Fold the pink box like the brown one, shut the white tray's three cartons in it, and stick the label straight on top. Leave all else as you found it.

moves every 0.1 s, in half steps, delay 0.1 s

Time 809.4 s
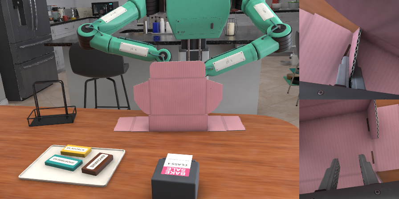C520 R510617558496592461400498506036e426545601 L550635538505595470402499480003e634551563

R487476520461498506500
R487480520461498506500
R488484522461498506500
R487488520461498506500e488514529
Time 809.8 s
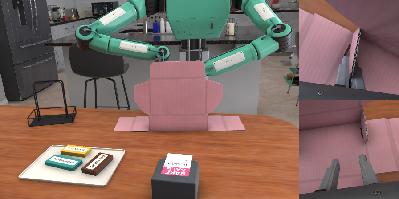C520 R507613562493578438400496505036e422549608 L550635538505595470402499480003e634551563

R485494521461498506500e489514528
R483498522461498506500e491518531
R483500522460498504500e493522533
R484502524460498504500e496524531
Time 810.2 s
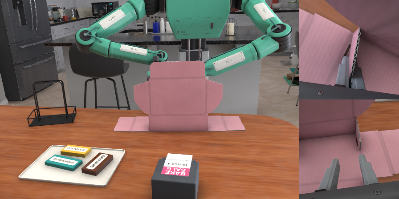C520 R504611566492560421400494505036e421552613 L550635538505595470402499480003e634551563

R484502524459498507500e498524530
R484502524461498506500e500522526
R486502526460498504500e502522522
R486508526463500505500
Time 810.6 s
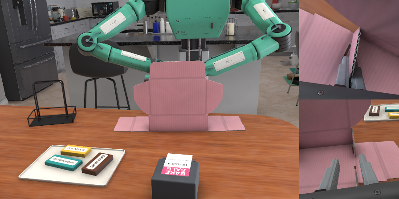C520 R500611571491535407401492506036e420557620 L550635538505595470402499480003e634551563

R487514525465500505500
R494514516478500502500
hold
hold
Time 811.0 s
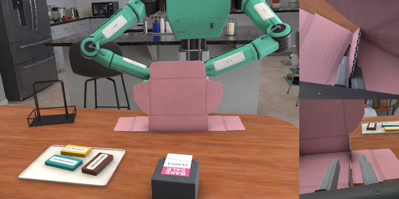C520 R498613575491515402401492508036e422562623 L550635538505595470402499480003e634551563

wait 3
R502502499
R503502498
hold
R502502499
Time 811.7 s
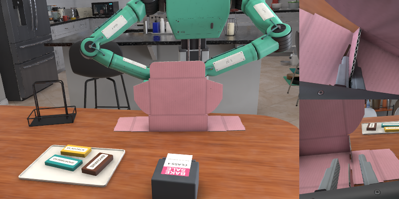C520 R498613575491516402401492508036e422563623 L550635538505595470402499480003e634551563

hold
R500504500
R500520500
R499538498
R502546499e513514494
R502546499e515514493
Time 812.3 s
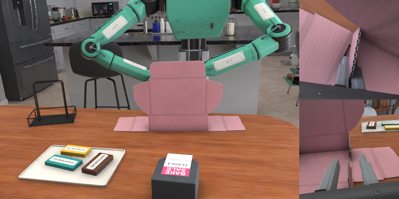C520 R498617575491516402401491508036e423564623 L550635538505595470402499480003e634551563

R502546499e514514496
R501542502501500502500
R503528501
hold
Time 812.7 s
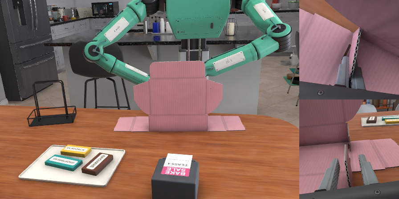C520 R498627575491515402401491508036e426568623 L550635538505595470402499480003e634551563

hold
R501502502500500500495
hold
R500502500500500500495
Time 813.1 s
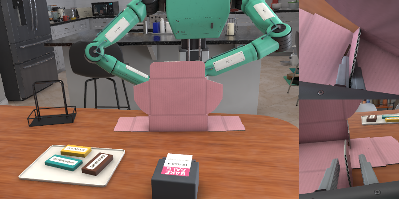C520 R498627575491516402401491508031e426568623 L550635538505595470402499480003e634551563

hold
R502502499500500500495
R503502501
R503502501500500500495
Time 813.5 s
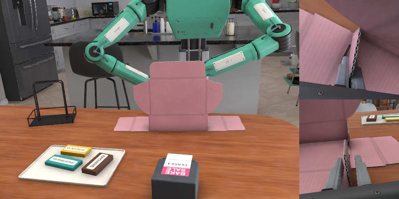C520 R498627575491516402401491508021e426568623 L550635538505595470402499480003e634551563

hold
R502502499500500500495
hold
R502502499500500500497
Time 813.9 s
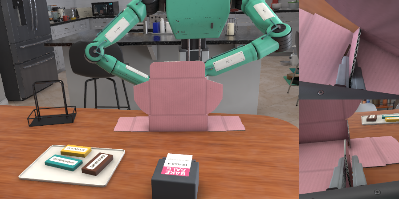C520 R498627575491516402401491508011e426568623 L550635538505595470402499480003e634551563

hold
R501500502500500500497
hold
R500500500503500501500
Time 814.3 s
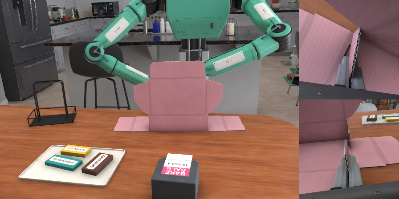C520 R498627574491516402401492508002e426568623 L550635538505595470402499480003e634551563

R500498496514500500500
R499496491529500498500
R500496488536500496500e473456491
R499496487538500497500e475454487
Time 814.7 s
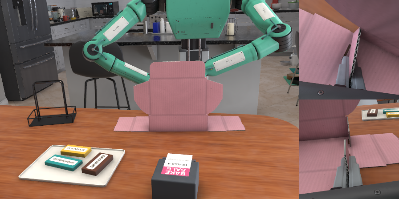C520 R498627573491526404401492507002e424565623 L550635538505595470402499480003e634551563

R499498487538502497500e477454486
R499498487538502497500
R499500487538502497500
R499500487538502497500
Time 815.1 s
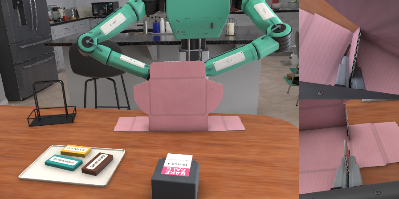C520 R498626571492551415400493505002e420557620 L550635538505595470402499479003e634551563

R498502485538502497500
R498502485538502497500e491456475
R498504485538502497500
R500504486540502496500
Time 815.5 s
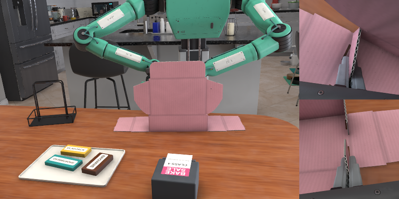C520 R497626567494575435400495503002e417547615 L550635538505595470402499479003e634551563

R500506486541502498500
R500508486538502497500
R499508487537504498500
R499510487537504498500e511470465
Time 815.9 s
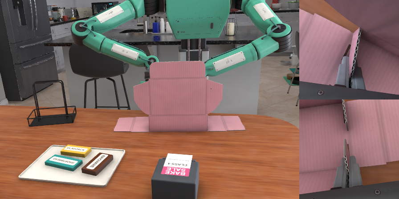C520 R497627565496590456400497502002e417542612 L550635538505595470402499479003e634551563

R500510488539502499500
R500512488539502499500
R500514488539502499500
R498514489539504499500
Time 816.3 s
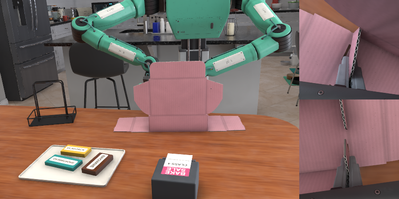C520 R497628562498598482400499503002e420537605 L550635538505595470402499479003e634551563

R499516491539502499500
R499516491535502499500
R500512496522502501500
hold
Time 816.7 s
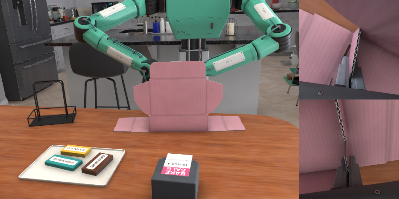C520 R496630560500600509400500504002e424537599 L550635538505595470402499479003e634551563

R500506500501500502500
hold
hold
R498508494510500501500 L504518500485500495500
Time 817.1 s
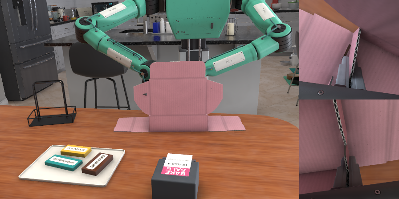C520 R496630560501599513400500504002e425537598 L550635538505595470402499479003e634551563

R498512489517498501500 L506516501469500491500
R499510491514498500500 L506516501460500490500
L504516502462500489500e471508502
L503516505474502493500
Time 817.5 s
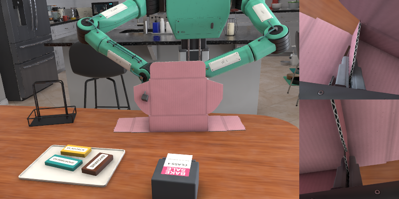C520 R496631559501597523400500503002e428538595 L550635538510585449402499478003e630553564

R499506498498500501520
hold
L503518505493500500500
hold
